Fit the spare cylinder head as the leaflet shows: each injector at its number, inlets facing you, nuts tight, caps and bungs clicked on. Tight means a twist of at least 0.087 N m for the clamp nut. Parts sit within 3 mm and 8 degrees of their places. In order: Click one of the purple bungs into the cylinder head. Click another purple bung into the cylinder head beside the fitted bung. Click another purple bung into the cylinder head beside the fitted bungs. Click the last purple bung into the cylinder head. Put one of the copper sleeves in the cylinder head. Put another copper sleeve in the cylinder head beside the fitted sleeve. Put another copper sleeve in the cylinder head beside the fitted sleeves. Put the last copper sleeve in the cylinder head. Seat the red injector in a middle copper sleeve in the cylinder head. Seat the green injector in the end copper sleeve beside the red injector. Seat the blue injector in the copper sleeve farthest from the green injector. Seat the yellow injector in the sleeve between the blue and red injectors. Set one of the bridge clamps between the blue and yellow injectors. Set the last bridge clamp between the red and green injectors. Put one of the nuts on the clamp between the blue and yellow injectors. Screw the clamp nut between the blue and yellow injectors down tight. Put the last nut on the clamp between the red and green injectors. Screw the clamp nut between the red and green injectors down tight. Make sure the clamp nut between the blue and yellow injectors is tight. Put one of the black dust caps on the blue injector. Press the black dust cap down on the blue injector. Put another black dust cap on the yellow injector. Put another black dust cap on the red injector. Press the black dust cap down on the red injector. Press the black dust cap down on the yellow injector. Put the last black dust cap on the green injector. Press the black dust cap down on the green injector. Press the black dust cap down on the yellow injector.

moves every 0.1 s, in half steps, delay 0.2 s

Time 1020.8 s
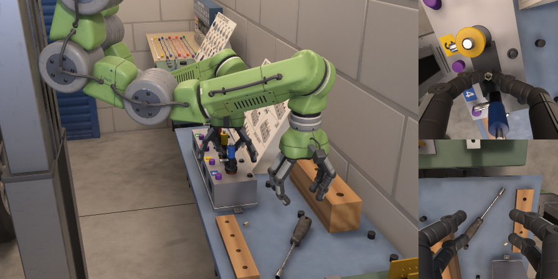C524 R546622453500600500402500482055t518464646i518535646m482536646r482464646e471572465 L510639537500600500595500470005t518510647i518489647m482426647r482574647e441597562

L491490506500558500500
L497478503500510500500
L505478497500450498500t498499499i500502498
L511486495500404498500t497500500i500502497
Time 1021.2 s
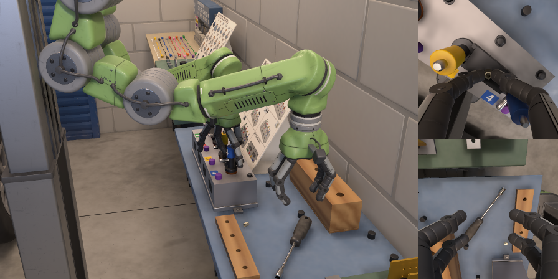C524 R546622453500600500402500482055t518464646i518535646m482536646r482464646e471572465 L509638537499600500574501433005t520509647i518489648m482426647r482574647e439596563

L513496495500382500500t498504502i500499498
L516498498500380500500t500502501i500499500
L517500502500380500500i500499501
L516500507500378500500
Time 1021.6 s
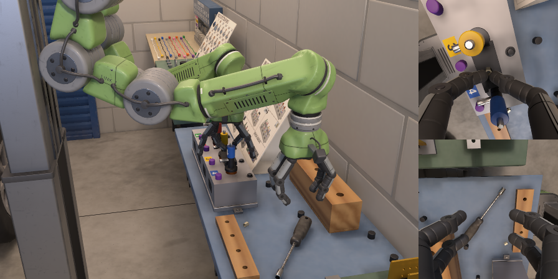C524 R546622453500600500402500482055t518464646i518535646m482536646r482464646e471572465 L511636537500600500600500494002t517509647i518492645m482426647r482574647e442596562

L512498510500378500500
L511502512500384500500
L507514511500418500500
L501524506500464498500
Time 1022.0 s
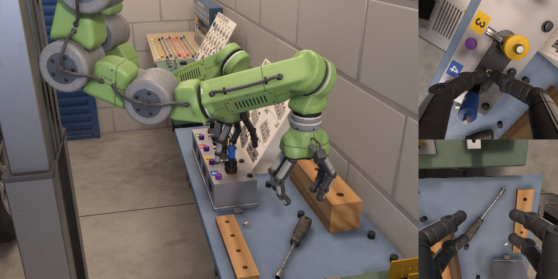C524 R546622453500600500402500482055t518464646i518535646m482536646r482464646e471572465 L515636538500600500559500581003t518509647i518490647m482426647r482574647e446598561

L493520497500526500500
L488514490500576500500
L485504489500600500500t501495499i500504499
L482504492500606500500t501494498i500506499
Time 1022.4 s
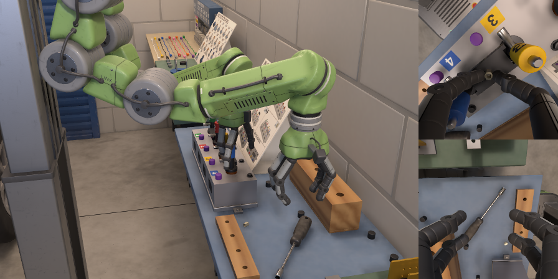C524 R546622453500600500402500482055t518464646i518535646m482536646r482464646e471572465 L516639538500600500559500580008t518512647i518488647m482426647r482574647e445598561

L481504496498608500500t501492497i500508498
L479504498498608500500t499492497i500509498
L480504502500606500500t498491496i500510497
L481504506500606500500t497491496i500512496
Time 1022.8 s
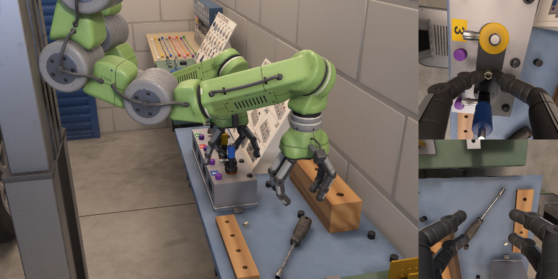C524 R546622453500600500402500482055t518464646i518535646m482536646r482464646e471572465 L513639536500600500598500517006t520510647i518489647m482426647r482574647e443598561

L481504508500606500500i500513496
L484502510500600500500i500514495
L491490506498560500500
L498478502498510500500e504500499
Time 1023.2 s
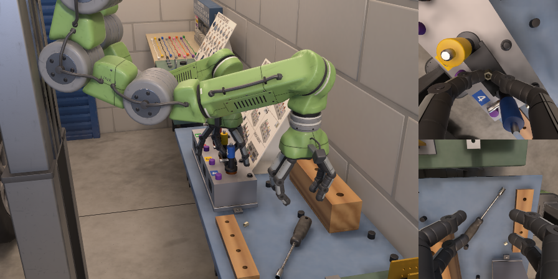C524 R546622453500600500402500482055t518464646i518535646m482536646r482464646e471572465 L509639537500600500579500438005t517510647i518489647m482426647r482574647e439597563

Re500500500 L505478497500452500500t502499500i500502499e513504495
L511486493500406500500t504500500i500503497
L515496493500384500500t503504502i500499499
L516498497500378500500t500502501i500499500
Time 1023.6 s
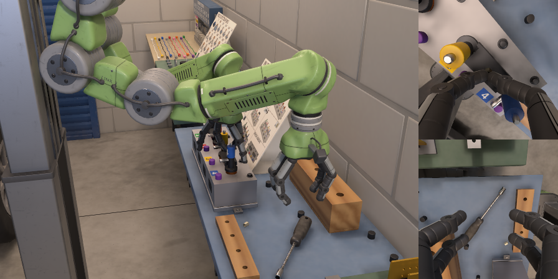C524 R546622453500600500402500482055t518464646i518535646m482536646r482464646e471572465 L510636537500600500588500452000t518507646i518492646m482426647r482574647e440597563

L515500503500378500500t499501500i500498501
L516500507500378500500
L515498511500378500500
L511500514500386500500
